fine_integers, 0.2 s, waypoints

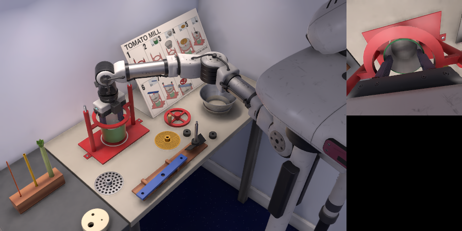R 780 306 899, 0 0 -100, 23 -97 0, 65. Base. Camera -165 674 1802, 62 -42 -66, -56 -83 0
77977,30649,89851,31192,3695,9,6510,0,0,0

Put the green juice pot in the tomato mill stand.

77976,30636,88853,31197,3694,20,6710,6,4,-1
